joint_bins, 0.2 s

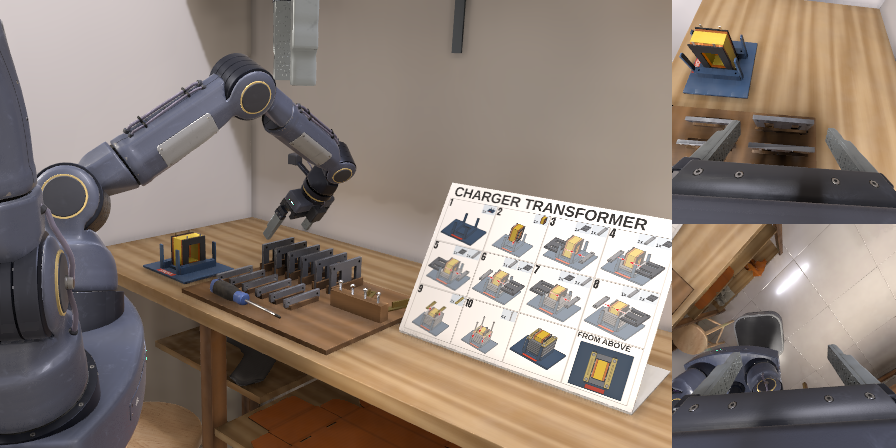R joints -93 14 -99 69 -6 111 -9, 347 -279 481, 0 0 -100, 0 -100 0, 110. L joints 0 55 -48 68 -22 65 108, 461 560 110, -37 52 -77, 81 59 0, 110. Torso joints 526. Base. Camera 260 -889 493, 20 95 -25, 98 -20 3

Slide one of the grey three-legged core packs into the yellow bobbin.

128 128 128 128 128 128 128 255 134 131 128 131 128 119 127 254 128 128 128 128
